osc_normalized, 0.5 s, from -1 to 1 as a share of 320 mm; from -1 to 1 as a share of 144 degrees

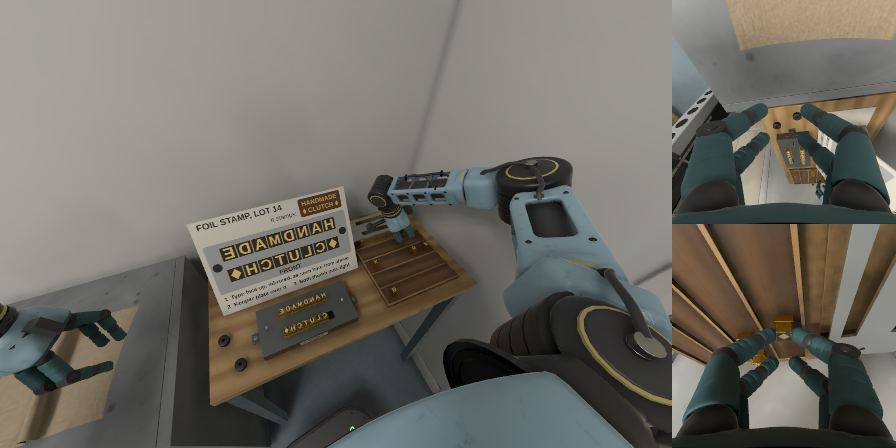R 460 -480 894, -14 -45 -88, 96 -30 0, 13, tips 18 -14 131, 19 15 131, -19 13 131, -19 -14 131. L 421 263 1019, -8 -28 -96, 96 -27 0, 33, tips 19 25 131, 19 -24 131, -19 -24 131, -19 24 131. Base. Head -28 45. Camera 125 -39 1452, 62 -34 -71, -48 -88 0

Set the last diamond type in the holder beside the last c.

[-0.003, 0.003, 0.045, 0.000, 0.000, 0.000, 1.00, 0.000, 0.058, -0.032, 0.000, -0.088, -0.049, 0.000, -0.086, -0.051, 0.000, 0.084, -0.049, 0.000, 0.000, 0.000, 0.000, 0.000, 0.000, 0.41, 0.000, 0.000, 0.000, 0.000, 0.000, 0.000, 0.000, 0.000, 0.000, 0.000, 0.000, 0.000, 0.000, 0.000, 0.000, 0.000, 0.000]
